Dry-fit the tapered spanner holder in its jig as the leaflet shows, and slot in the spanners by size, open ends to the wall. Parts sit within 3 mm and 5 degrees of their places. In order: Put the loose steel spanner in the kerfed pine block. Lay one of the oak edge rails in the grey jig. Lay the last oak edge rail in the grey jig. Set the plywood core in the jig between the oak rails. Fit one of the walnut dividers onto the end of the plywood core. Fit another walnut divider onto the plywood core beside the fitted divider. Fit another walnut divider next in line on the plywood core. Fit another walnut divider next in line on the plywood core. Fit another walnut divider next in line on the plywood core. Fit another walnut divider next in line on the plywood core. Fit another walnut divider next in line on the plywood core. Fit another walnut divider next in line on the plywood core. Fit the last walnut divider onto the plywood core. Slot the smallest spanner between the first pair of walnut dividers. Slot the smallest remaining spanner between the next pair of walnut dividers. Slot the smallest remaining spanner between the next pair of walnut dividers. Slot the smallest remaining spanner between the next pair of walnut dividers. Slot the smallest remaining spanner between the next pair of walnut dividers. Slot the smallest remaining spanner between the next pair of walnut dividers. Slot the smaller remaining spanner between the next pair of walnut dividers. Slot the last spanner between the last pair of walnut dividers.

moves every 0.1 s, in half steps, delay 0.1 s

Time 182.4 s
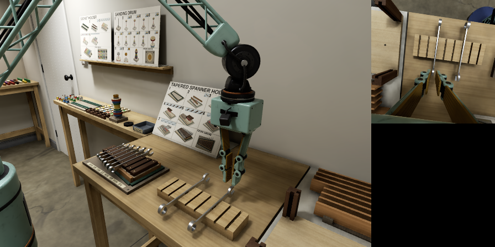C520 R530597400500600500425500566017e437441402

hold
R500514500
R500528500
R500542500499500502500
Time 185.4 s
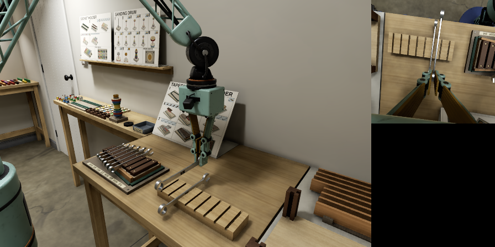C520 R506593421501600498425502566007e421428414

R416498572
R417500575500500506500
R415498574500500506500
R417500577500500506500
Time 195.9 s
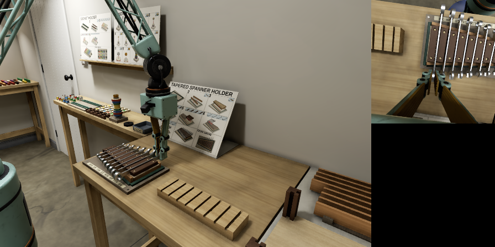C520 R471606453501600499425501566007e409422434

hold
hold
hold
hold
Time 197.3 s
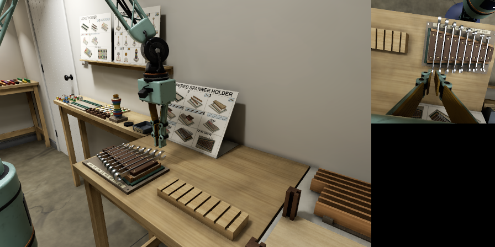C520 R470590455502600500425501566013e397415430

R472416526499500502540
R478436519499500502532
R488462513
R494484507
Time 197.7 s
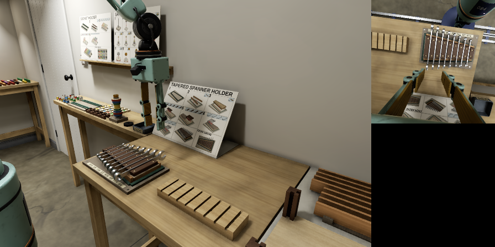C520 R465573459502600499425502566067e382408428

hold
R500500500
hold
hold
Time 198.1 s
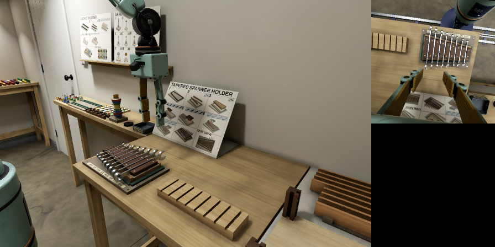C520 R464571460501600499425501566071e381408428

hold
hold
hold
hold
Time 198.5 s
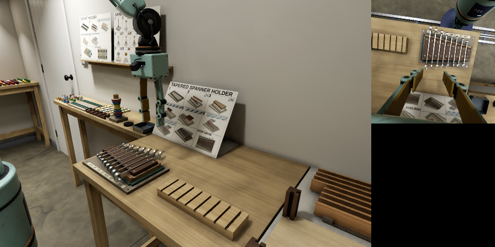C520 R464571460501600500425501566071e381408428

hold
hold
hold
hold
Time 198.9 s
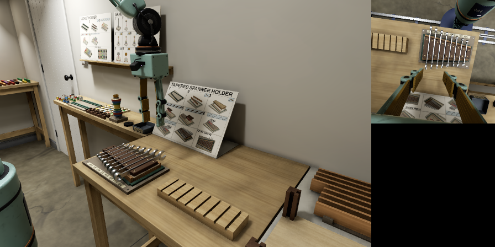C520 R464571460501600500425501566071e381408428

done
